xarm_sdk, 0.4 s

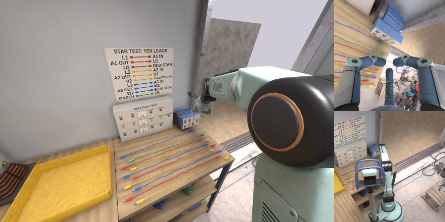R 522 -258 1123, 53 -30 -79, -9 -95 30, 19, tips 0 -17 133, 15 9 133, -15 9 133. Base. Head -24 30. Camera 59 173 1471, 79 -35 -51, -41 -91 0
arm.set_servo_cartesian([522.4, -258.3, 1123.1, 159.4, -32.0, 5.7])
arm.set_gripper_position(111)
arm.move_thumb(0.0, -17.3, 132.7)
arm.move_index(14.8, 8.9, 132.6)
arm.move_middle(-14.8, 8.8, 132.6)
base.move(0.0, 0.0, 0.0)
head.move(-24.1, 30.5)

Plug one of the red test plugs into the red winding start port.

arm.set_servo_cartesian([523.4, -258.3, 1084.8, 159.4, -32.1, 5.8])
arm.set_gripper_position(113)
arm.move_thumb(0.0, -17.2, 132.8)
arm.move_index(15.0, 9.1, 132.7)
arm.move_middle(-15.0, 9.1, 132.7)
base.move(0.2, 0.0, 0.0)
head.move(-24.0, 30.5)
